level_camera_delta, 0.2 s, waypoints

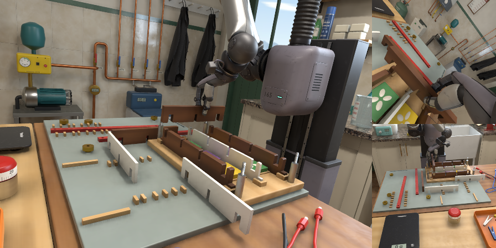R 62 136 693, -3 100 1, -54 -2 84, 11, tips 13 29 105, 18 48 106, 4 57 105, -11 49 103. Base. Camera 261, 3 25 97, 99 -12 0

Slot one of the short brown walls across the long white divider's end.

R499504500500500500489t500514496i499489496m500500500r500497499 B500500500
